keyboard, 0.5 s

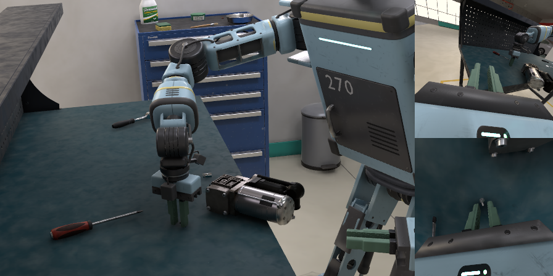R -104 684 1300, 0 100 4, 88 2 -48, 18. L 235 555 950, -97 0 23, 23 1 97, 18. Base. Camera 697, -2 34 94, 100 5 0

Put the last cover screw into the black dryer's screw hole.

R> r1 e1 x18
